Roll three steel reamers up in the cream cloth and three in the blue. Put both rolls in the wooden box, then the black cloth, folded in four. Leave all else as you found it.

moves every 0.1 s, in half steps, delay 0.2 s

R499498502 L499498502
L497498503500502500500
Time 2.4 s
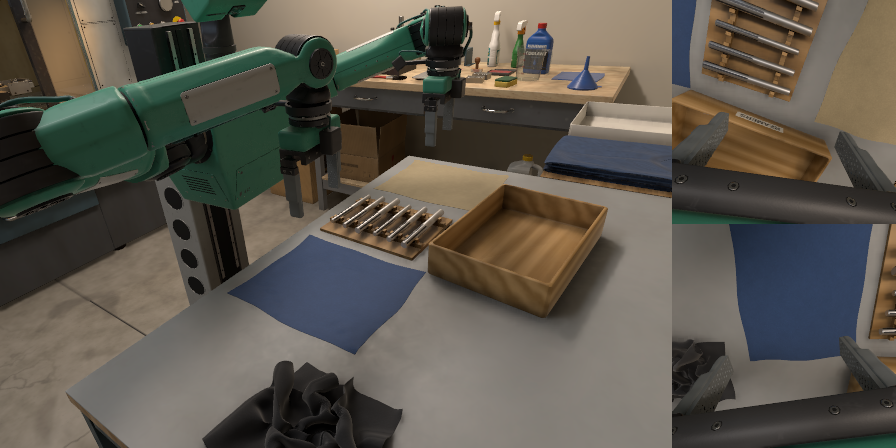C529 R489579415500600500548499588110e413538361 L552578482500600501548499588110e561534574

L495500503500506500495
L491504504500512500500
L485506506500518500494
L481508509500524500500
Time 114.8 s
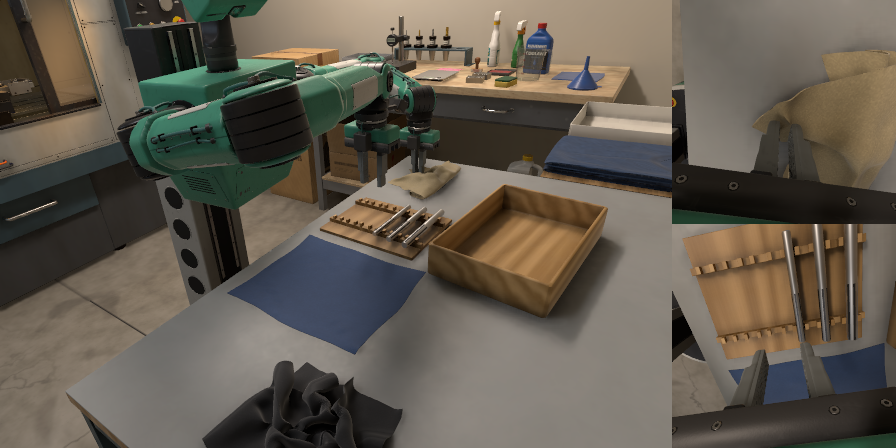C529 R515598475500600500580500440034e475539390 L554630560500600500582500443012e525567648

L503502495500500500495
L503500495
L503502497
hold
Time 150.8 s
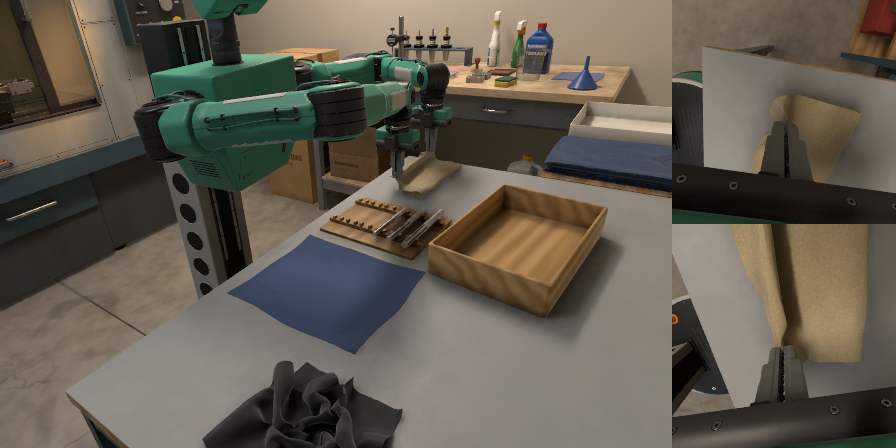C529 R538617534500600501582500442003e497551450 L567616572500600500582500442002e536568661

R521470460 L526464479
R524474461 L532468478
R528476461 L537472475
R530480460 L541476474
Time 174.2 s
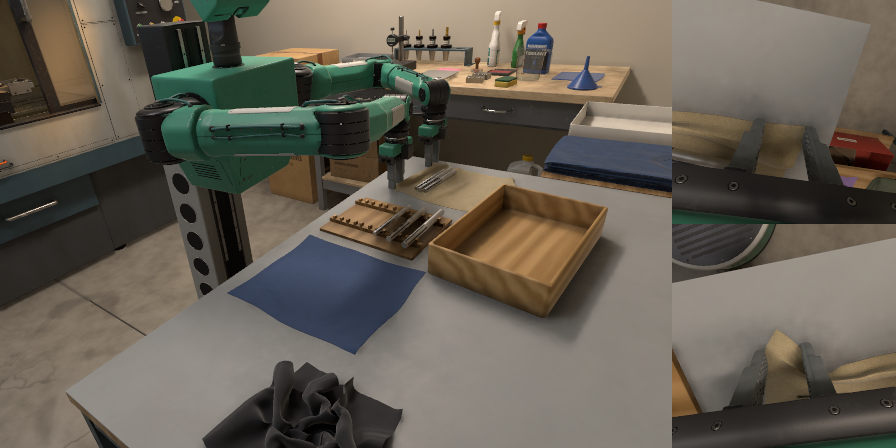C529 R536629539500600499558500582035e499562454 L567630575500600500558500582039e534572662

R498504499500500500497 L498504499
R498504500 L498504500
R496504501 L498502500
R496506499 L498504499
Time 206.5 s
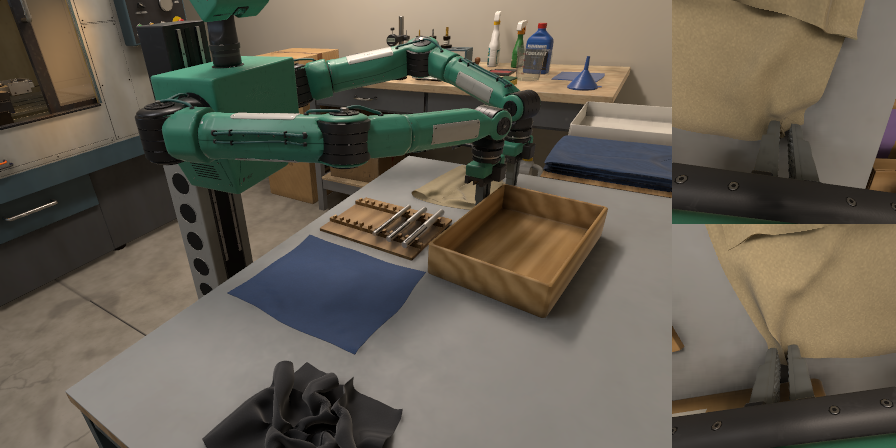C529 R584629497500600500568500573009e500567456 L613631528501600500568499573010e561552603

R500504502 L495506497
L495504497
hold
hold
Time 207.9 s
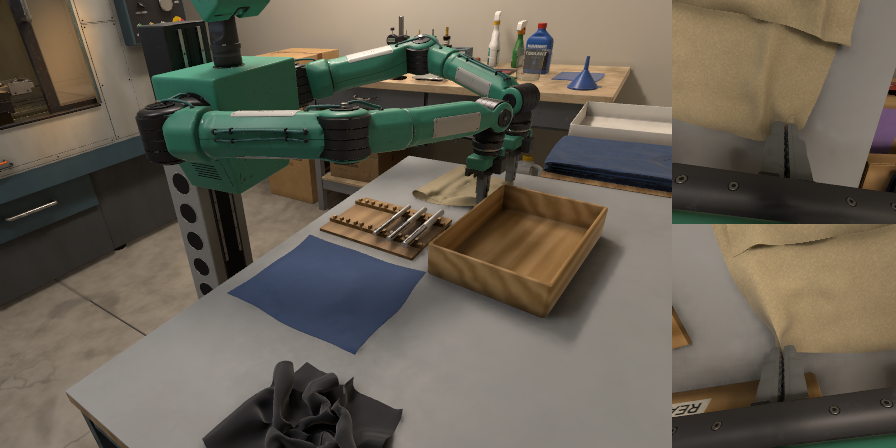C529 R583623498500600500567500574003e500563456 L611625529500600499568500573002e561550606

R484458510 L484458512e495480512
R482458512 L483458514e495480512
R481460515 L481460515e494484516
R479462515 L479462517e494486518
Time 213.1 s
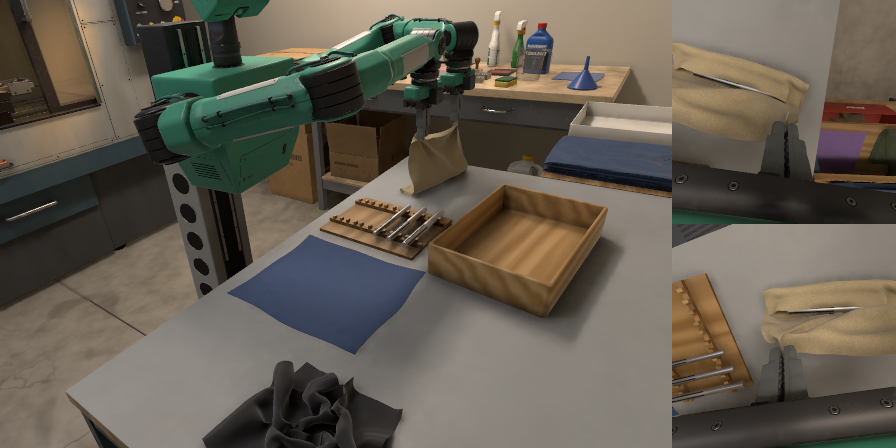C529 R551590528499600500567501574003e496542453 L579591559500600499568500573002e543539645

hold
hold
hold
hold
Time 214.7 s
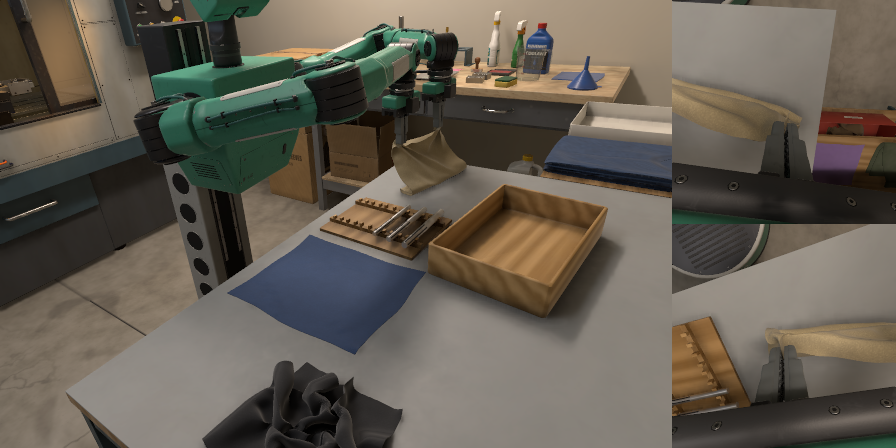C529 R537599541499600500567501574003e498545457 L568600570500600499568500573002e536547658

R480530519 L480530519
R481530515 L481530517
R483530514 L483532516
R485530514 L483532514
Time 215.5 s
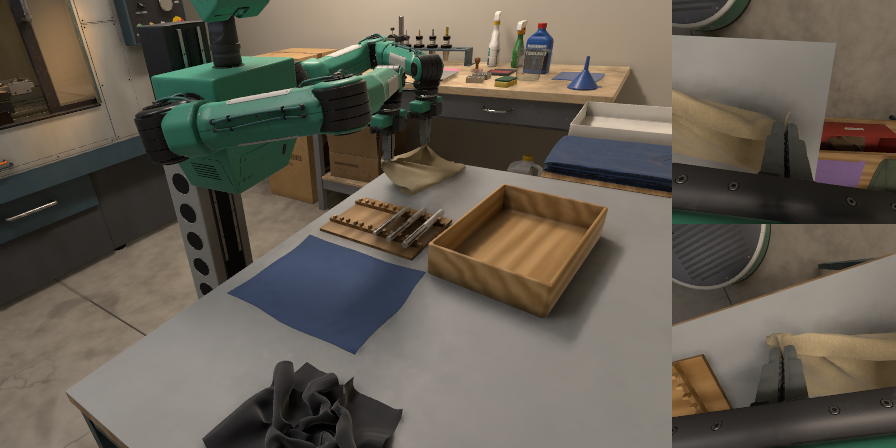C529 R530614549499600500567501574003e500552460 L561615578500600499568501573002e530555666

R493528504 L493528506
R495528503 L495530503
R497528503 L495530503
R496526501 L495528503
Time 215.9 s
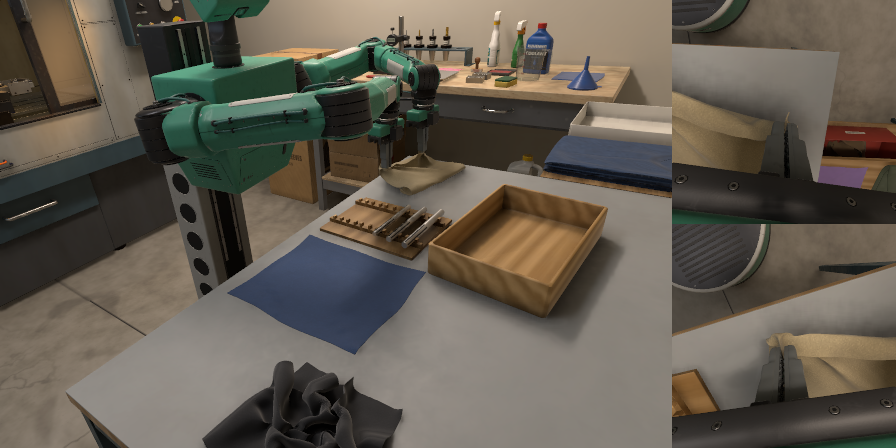C529 R530620550499600500567501574003e500555461 L560622579500600499568501573002e529557667

R494524501 L495526503
R495522503 L497520503
R497516503 L496514501
R498508500 L498508500
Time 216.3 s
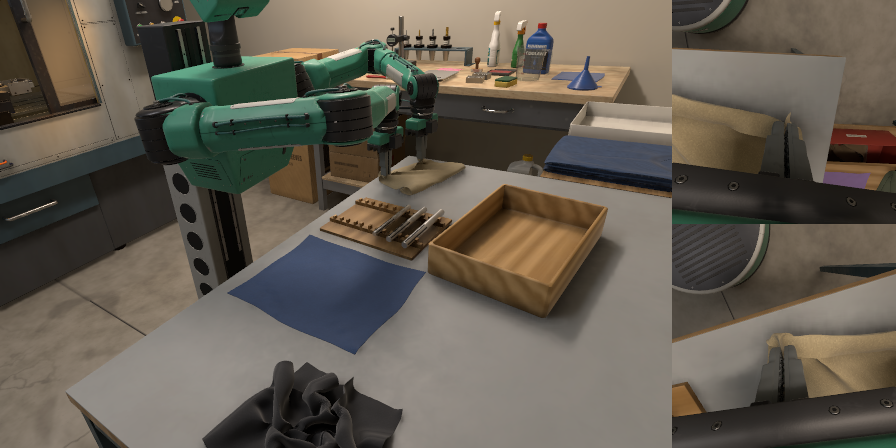C529 R529626551499600500567501574003e501558462 L559627580500600499568501573002e529559667

hold
hold
hold
hold
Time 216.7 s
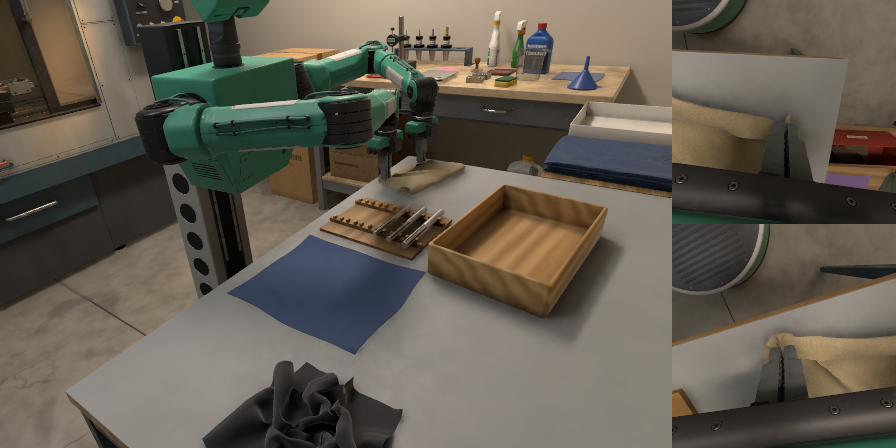C529 R529627551499600500567501574003e501559462 L559628580500600499568501573002e529559667

hold
hold
hold
R498498499500500500504 L498498499502500500505
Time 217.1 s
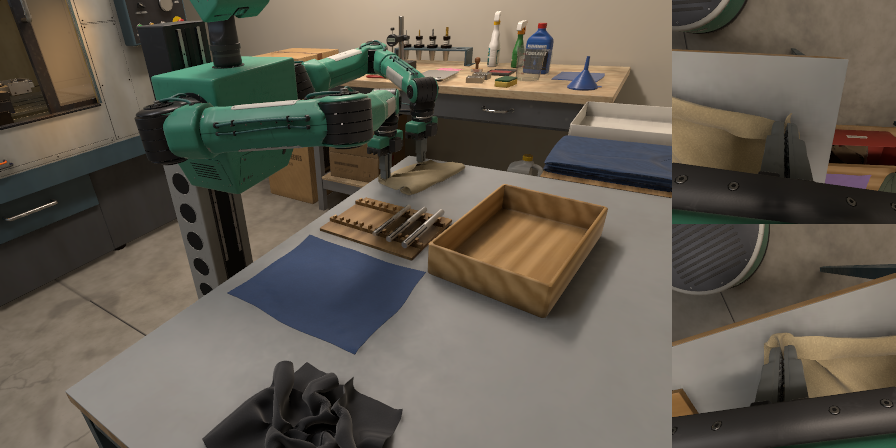C529 R529627551499600500567501574003e501559462 L559628580500600499568501573002e529559667

hold
R498498499500500498507 L498498499500500500507
L496498501
R496498501500500500506 L496498501500500500506
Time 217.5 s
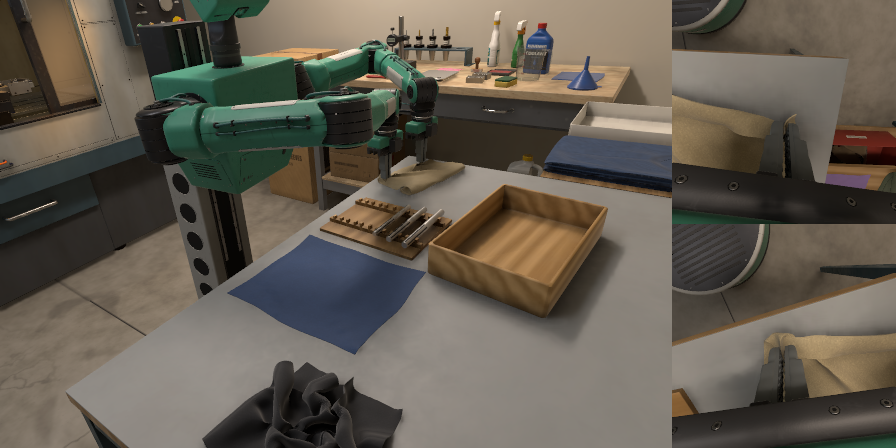C529 R529627551500600500567500574011e501559462 L559628580500600500568500573011e529559667

L496498501
R495498503 L495498503
R489496507 L489496507
R486494510 L486494510
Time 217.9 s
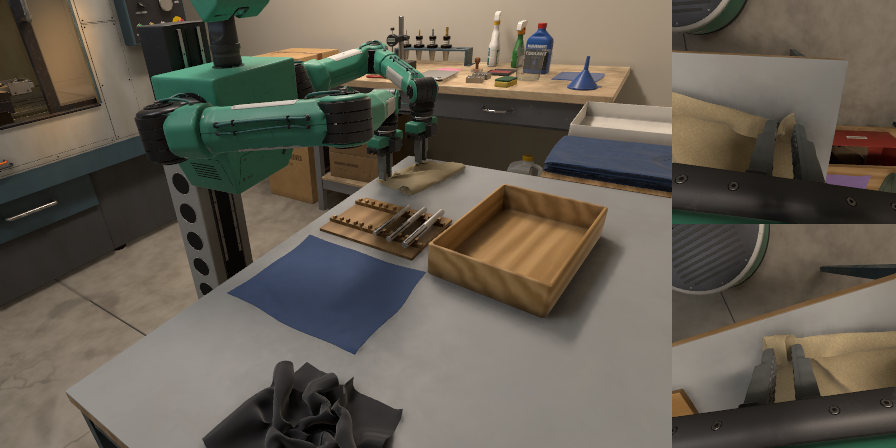C529 R529627551500600500567501574017e501559463 L559628580500600500568500573017e529559667

R486492511e500490508 L484492512
R488488509 L486488510e488502511
R491480506 L491478506e491490506
R494472501502500500503 L496470501500500500503
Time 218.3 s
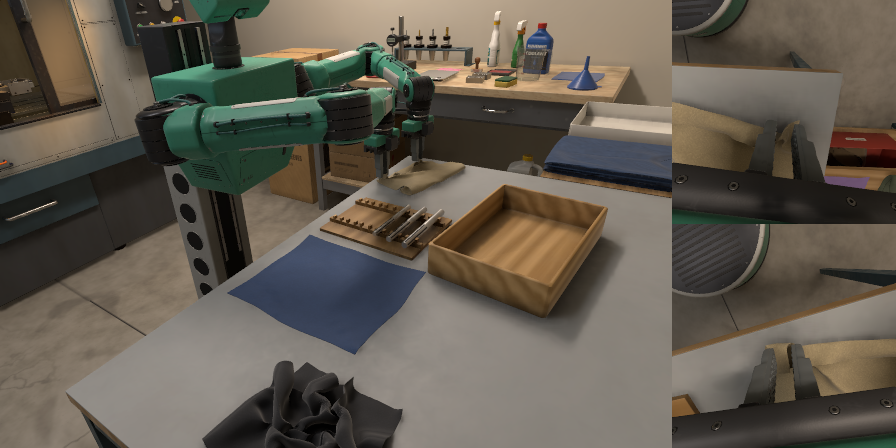C529 R526625553500600499567501574017e501557464 L556626583500600500568500573017e526561670

R499470496 L499468496
R506468490500500500504 L504468491500500500504
R515474484 L514474482
R521476476500500500505 L523476474500500500505
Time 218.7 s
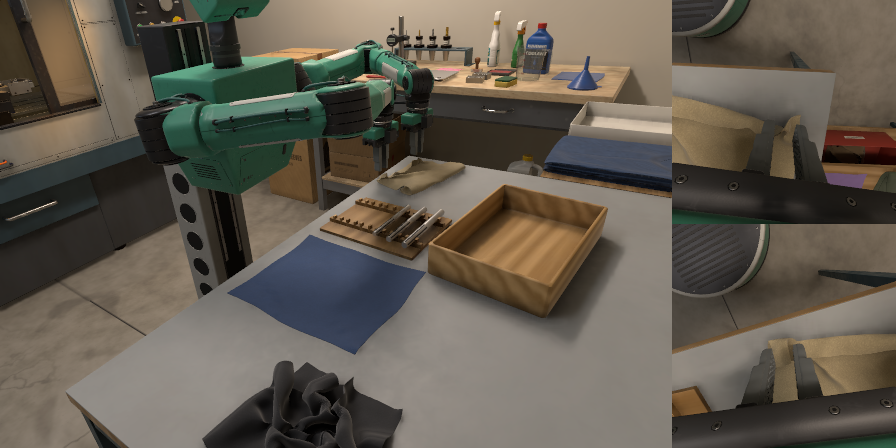C529 R527619553500600500567500574023e500554463 L557621582500600499568500573023e526559670

R529480468 L529478468
R532482464500500500505 L531480466500500500505
R531482464 L532482464
R531482466500500498505 L531482464500500498505
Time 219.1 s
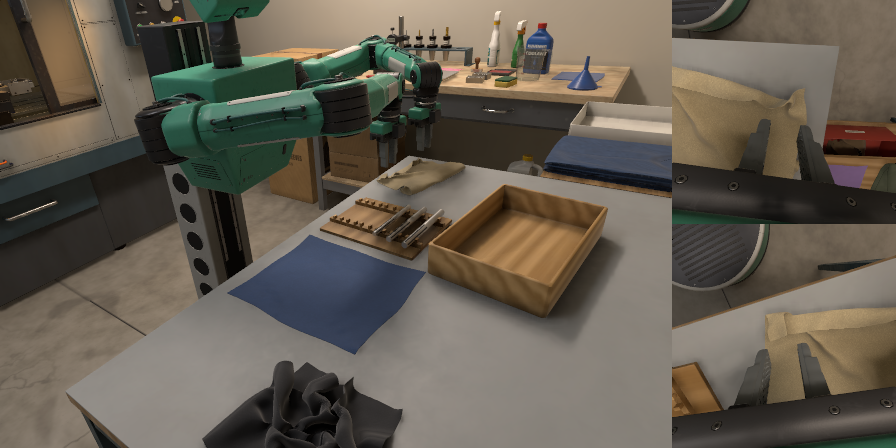C529 R533615547499600500567500574033e499552459 L563617576500600500568501573033e532554664

R531482468 L531482466
R526484471 L528484469
R518488479 L517486477
R509492487 L509490487
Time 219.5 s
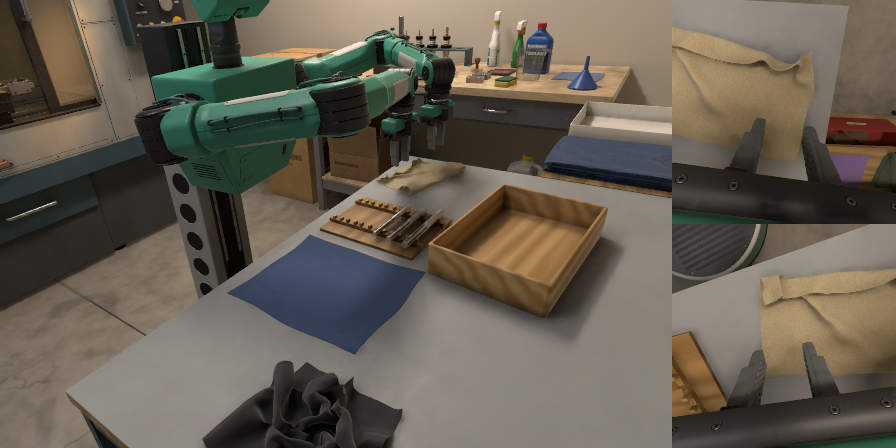C529 R541611539500600500567500574038e498551456 L571613568500600500568500573038e538550656

R503496495 L503494495
R500498498
R498498499
hold
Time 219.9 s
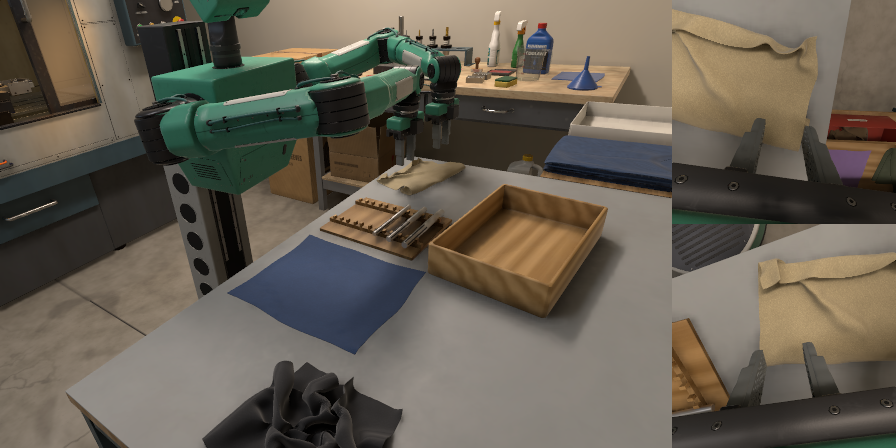C529 R542611538500600500567500574038e498551455 L572612567500600499568500573038e539549654

R498498499500502500500 L498498499
R500502498 L501502498
R501508498500504500500 L503506497500502500500
R503514497500506500500 L507514494500506500500
R507518494500508500500 L510518491500508500500
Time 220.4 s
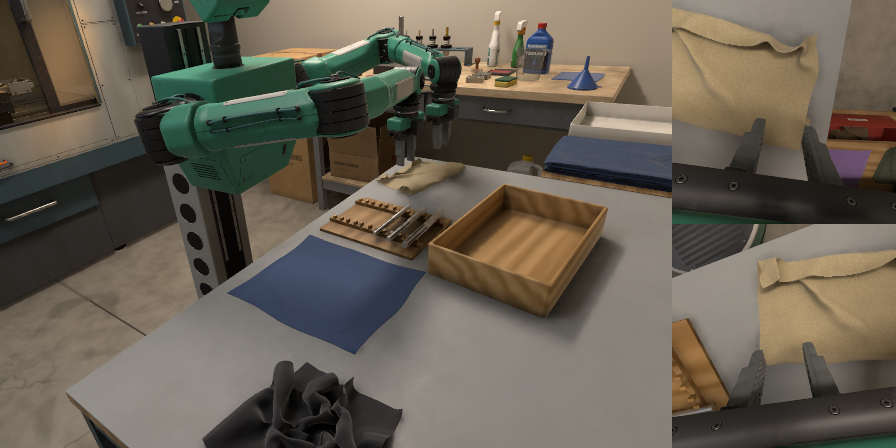C529 R542612538500600500569500573038e498551455 L572613567500600499568500573038e540549654

R509520494500510500500 L514520489502510500500e514496482
R509522494500510500500 L514520489502510500500e515494478
R507522494500508500500 L512520489500508500500
R505520495500508500500 L508520492500506500500
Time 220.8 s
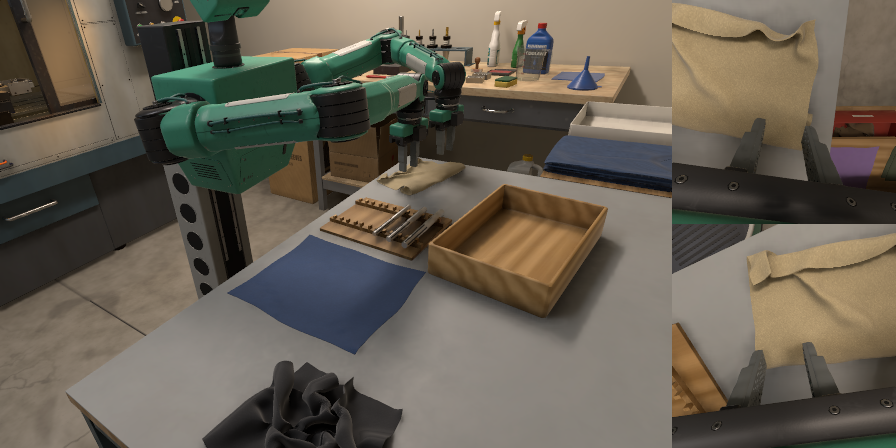C529 R544617537499600500573501568038e499554456 L576618565500600500573500568038e542548650

R503518497 L505518495500504500500
R501516498 L501516498
R498516499 L500514498
R498514499 L498514499
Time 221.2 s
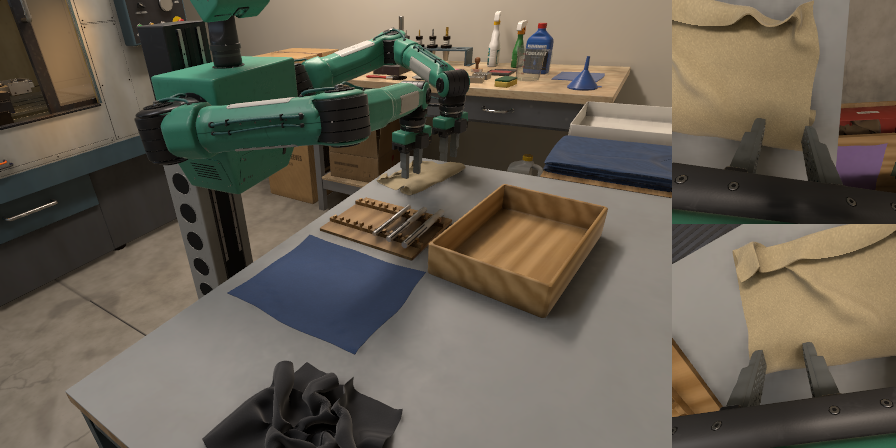C529 R546621536499600500576501565038e499556456 L577623564500600500575500566038e544550649

R498514499 L498514499
R498512499 L498512500
R498510500 L498508500
R498504500 L498504500
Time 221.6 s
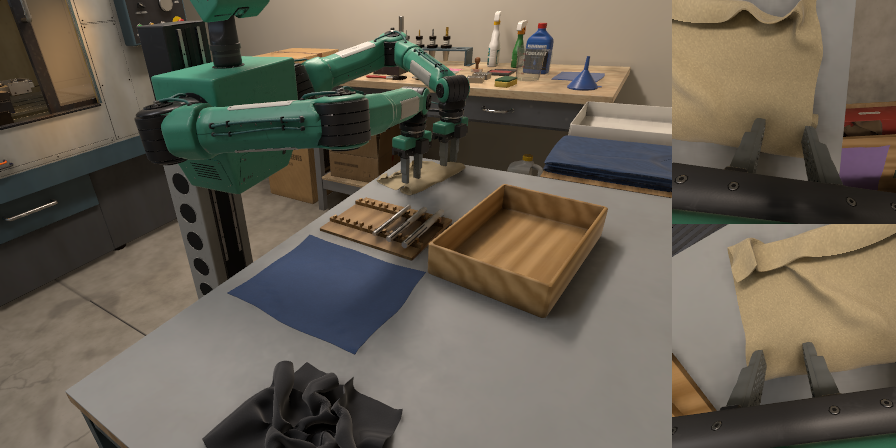C529 R546624536499600500576501565038e499558456 L577626563500600500575500566038e544551648

hold
R498500499
L498498499
hold
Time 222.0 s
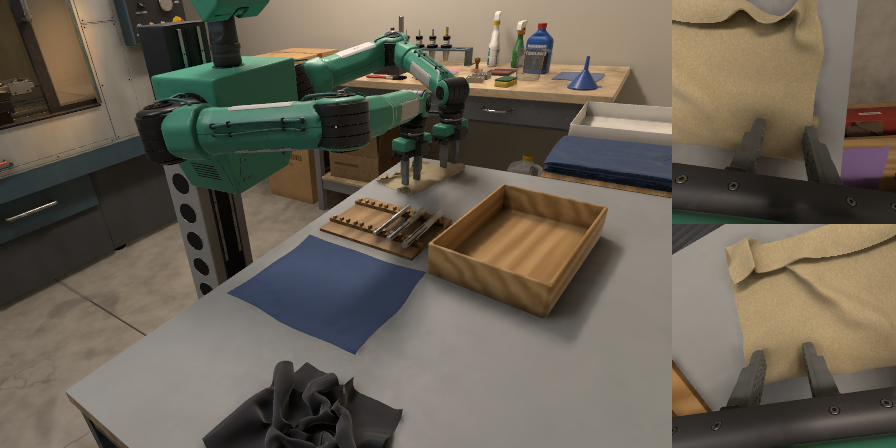C529 R546625536499600500576501565038e499559456 L577627564500600500575500566038e544551648

hold
R499500496 L500498498
R501500494 L503498493
R505500488 L505498488
R509500486 L509498486
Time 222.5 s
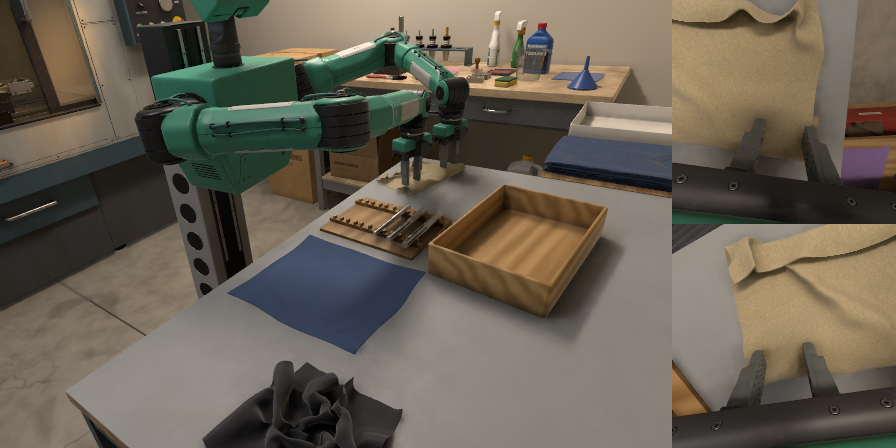C529 R546625536499600500576501565038e499559455 L578627563500600500575500566038e545551648

R510500483500502500500 L511500485500502500503
R510502483 L511500485500500500503
R510502483500500500500 L511500485500500500497
R510500483 L510500483e513492476
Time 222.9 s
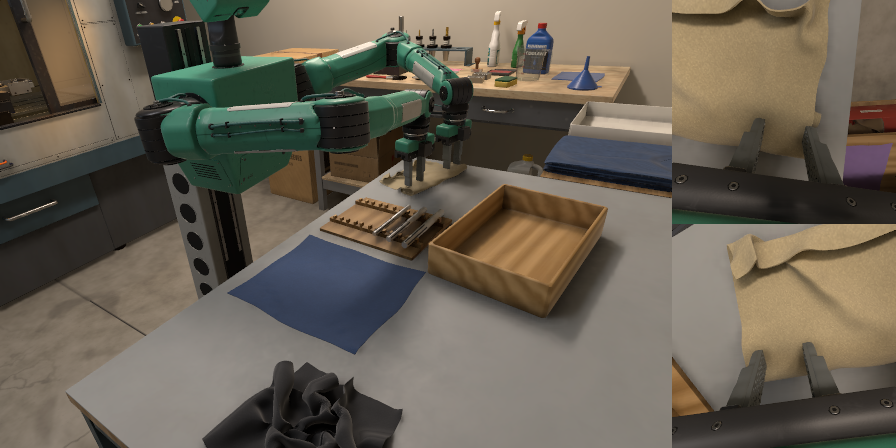C529 R548625533500600500576500565038e499559454 L580627560500600500576501565041e547550644

R512502483 L512500483
R512502483 L511500485
R510500483500500500503 L511500485
R510500483 L511500485
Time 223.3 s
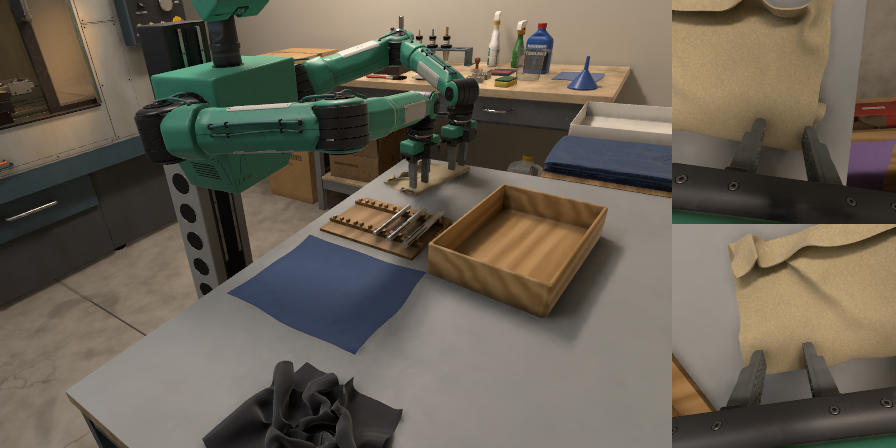C529 R552625529500600500576500565038e498559453 L583627557499600500576501565038e549549640

R510500483500500500497 L511498485501500498503
R510500483 L512498483
R510500483 L512498483500500500497
R510500483 L510498483
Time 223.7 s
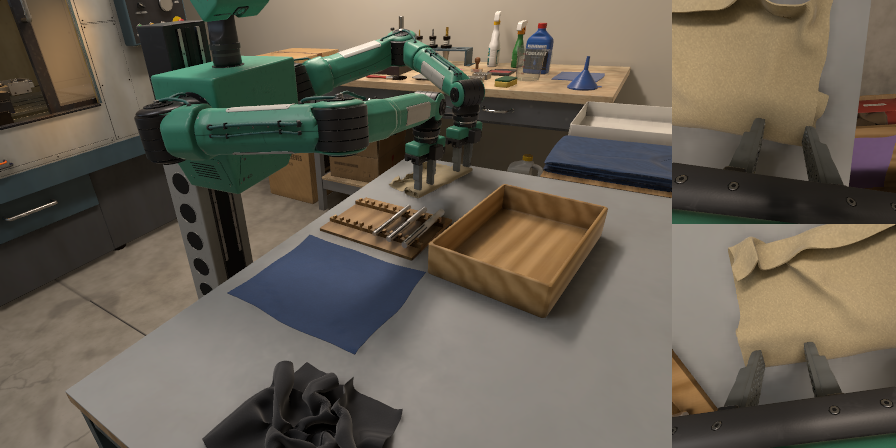C529 R554625527500600501576500565038e498559451 L586627554500600500576500565041e551549636

R510498483 L509498486
R509498486 L509498486
R506498490500500500503 L507496488
R503498493 L504496493
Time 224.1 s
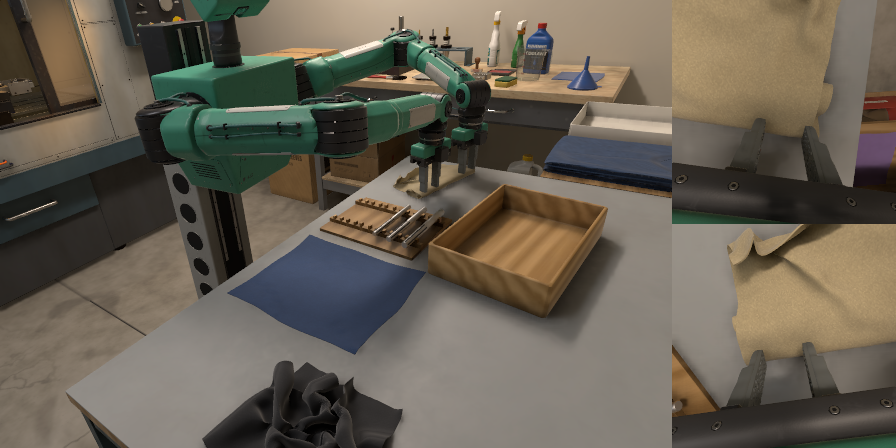C529 R557625523500600500576500565038e498560451 L589627550499600500576500565038e553549633

L501498498500500498503
R498498499500500500497 L498498499500500498503
L496498499500500500497
hold
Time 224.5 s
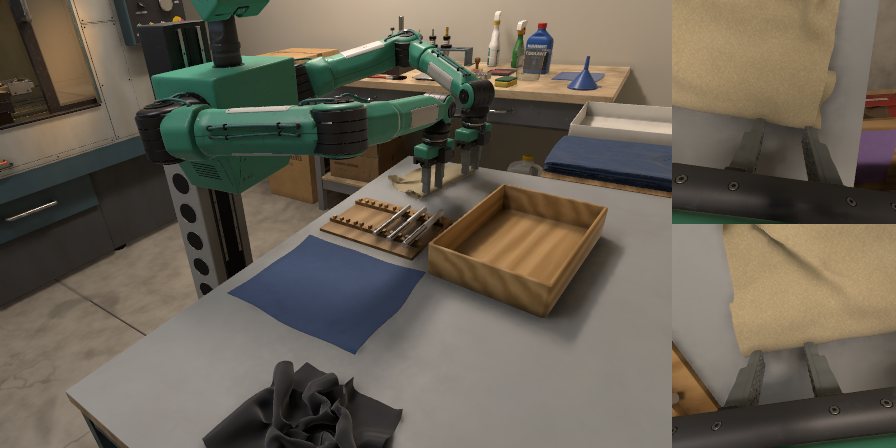C529 R558625522499600500576500565038e498560450 L590627549500600500576500565041e553549632

L498498500
L498498500500500500496
L498498500500500500508
R498498500500500498503 L498496499500500500503
hold
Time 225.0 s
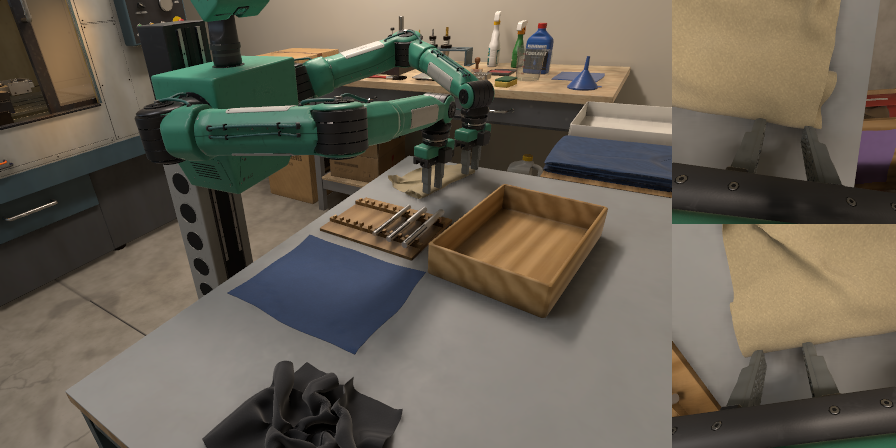C529 R558625522499600500576500565038e498560450 L590627549499600500576500565037e553549632

R498498499
R498498499500500500497 L498498500
hold
R498496499
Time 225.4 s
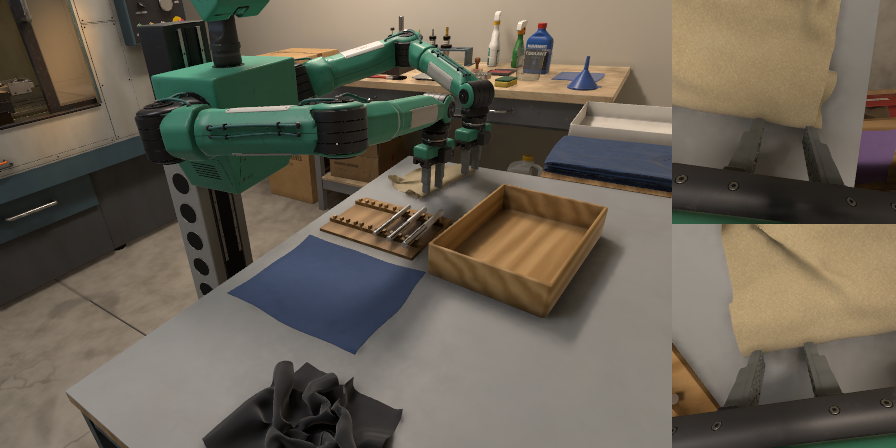C529 R558625522500600500576500565041e498560450 L590627549499600500576501565040e553549632

R498494499 L498494499
R498488499 L498488499
R500482498 L499480496e499488496
R498478499500500500503 L498476499
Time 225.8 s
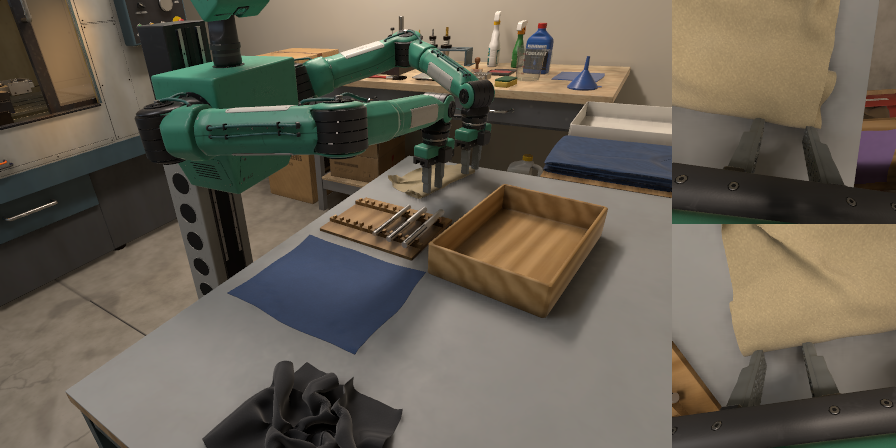C529 R558625522500600500576500565038e498559450 L590626549499600500576501565040e553549632

R494476501 L494474501
R490474509 L490476509
R485476516 L483478516
R479480524 L478480522
